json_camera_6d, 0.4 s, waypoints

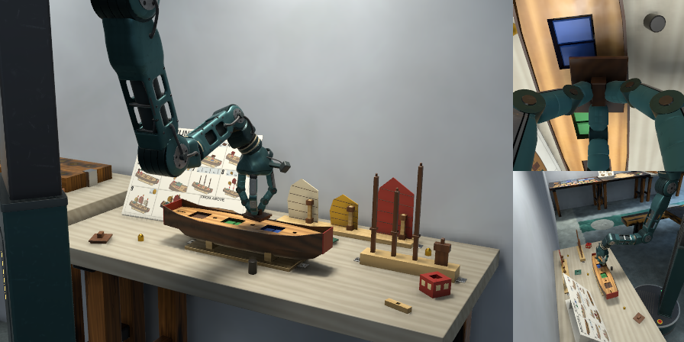R -3 94 1711, 0 97 23, -91 9 -39, 10, tips 0 -14 152, 12 7 152, -11 6 151. Base. Camera 1377, 0 -97 -24
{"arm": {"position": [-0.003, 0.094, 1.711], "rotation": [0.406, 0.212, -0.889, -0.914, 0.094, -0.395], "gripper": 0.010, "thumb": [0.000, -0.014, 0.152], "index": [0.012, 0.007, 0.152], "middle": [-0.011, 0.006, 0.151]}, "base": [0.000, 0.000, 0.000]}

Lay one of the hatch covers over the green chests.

{"arm": {"position": [-0.059, 0.091, 1.768], "rotation": [0.502, 0.203, -0.841, -0.865, 0.117, -0.488], "gripper": 0.000, "thumb": [0.000, -0.003, 0.147], "index": [0.001, -0.004, 0.145], "middle": [-0.003, 0.000, 0.146]}, "base": [0.000, 0.000, 0.000]}
